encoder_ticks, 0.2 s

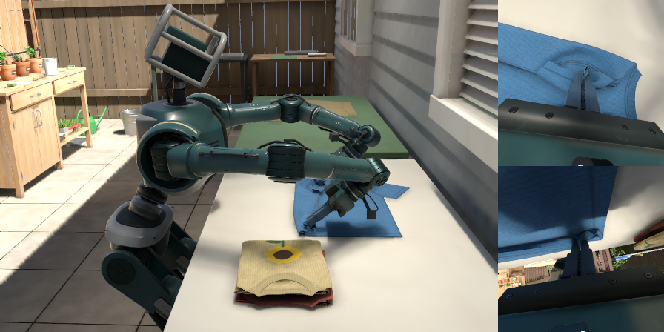R joints 96 25 -112 71 -44 111 -135, 404 -162 832, -76 -1 -65, 0 -100 1, 3. L joints 94 22 -108 61 -50 114 -140, 444 162 832, -71 -1 -71, 0 100 -1, 4. Torso joints 247. Base. Camera 355 -1453 1387, -9 95 -30, 100 8 -3
3144,2333,771,2855,1545,3310,507,3,3121,2295,821,2737,1479,3340,453,4,247,0,0,2048

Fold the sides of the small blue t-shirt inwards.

3144,2334,772,2855,1544,3311,506,14,3121,2295,821,2737,1479,3340,453,15,247,0,0,2048
